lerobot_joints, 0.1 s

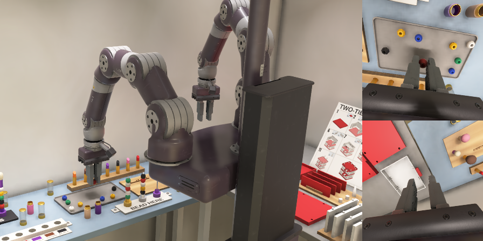R joints 25 9 42 93 0 36 0, 386 -337 240, -1 0 -100, 41 91 0, 26. L joints -11 50 31 72 0 25 2, 492 106 75, 1 0 -100, 15 99 0, 17. Torso joints 813. Base. Camera -883 1168 902, 64 -69 -33, -72 -69 5
{"right_j1.pos": 24.5, "right_j2.pos": 9.5, "right_j3.pos": 41.8, "right_j4.pos": 93.2, "right_j5.pos": 0.1, "right_j6.pos": 35.8, "right_j7.pos": -0.3, "right_grip.pos": 27, "left_j1.pos": -10.7, "left_j2.pos": 50.0, "left_j3.pos": 31.4, "left_j4.pos": 72.4, "left_j5.pos": 0.2, "left_j6.pos": 25.2, "left_j7.pos": 2.1, "left_grip.pos": 18, "t1.pos": 812.9, "forward.pos": 0.0, "left.pos": 0.0, "turn_left.pos": 0.0}

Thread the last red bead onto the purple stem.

{"right_j1.pos": 24.5, "right_j2.pos": 9.4, "right_j3.pos": 41.8, "right_j4.pos": 93.2, "right_j5.pos": 0.0, "right_j6.pos": 35.8, "right_j7.pos": -0.3, "right_grip.pos": 27, "left_j1.pos": -12.4, "left_j2.pos": 41.2, "left_j3.pos": 30.9, "left_j4.pos": 78.2, "left_j5.pos": 0.4, "left_j6.pos": 29.5, "left_j7.pos": 4.1, "left_grip.pos": 11, "t1.pos": 812.8, "forward.pos": 0.0, "left.pos": 0.0, "turn_left.pos": 0.0}
